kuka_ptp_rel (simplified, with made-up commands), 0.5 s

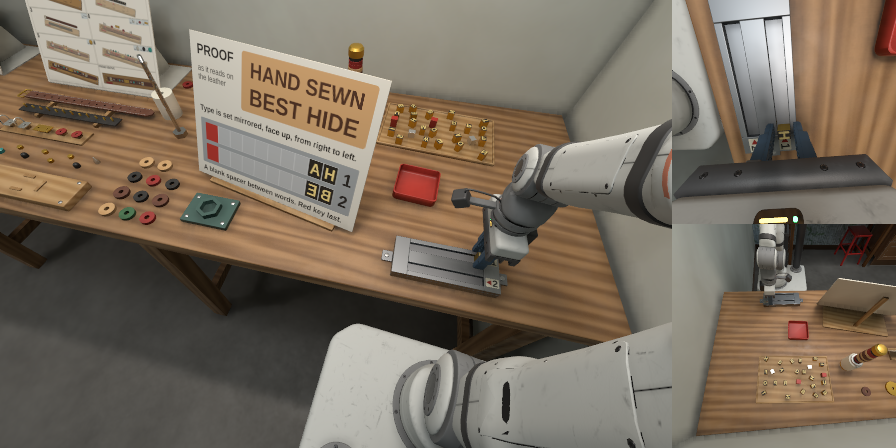R joints 5 -8 143 0 45 -98, 330 -22 35, 0 0 -100, 100 6 0, 26. Torso joints 362. Base. Camera -8 170 541, 54 16 -83, 29 -96 0

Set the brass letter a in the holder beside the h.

PTP_REL {A1 0.28, A2 -1.58, A3 -2.11, A4 -0.01, A5 3.69, A6 0.24}
